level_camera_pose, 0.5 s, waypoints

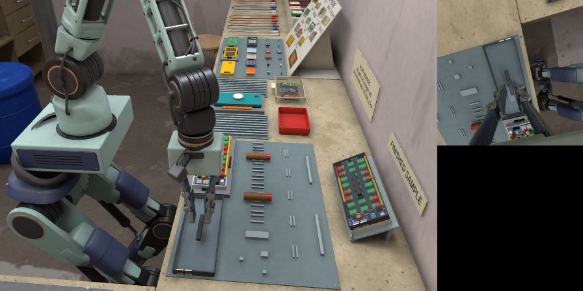R -43 561 570, 0 100 0, -100 0 9, 20. Camera 1421, 0 57 82, 100 1 0
R489640393500600500400500509020

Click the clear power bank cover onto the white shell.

R489641392500600499400500509020
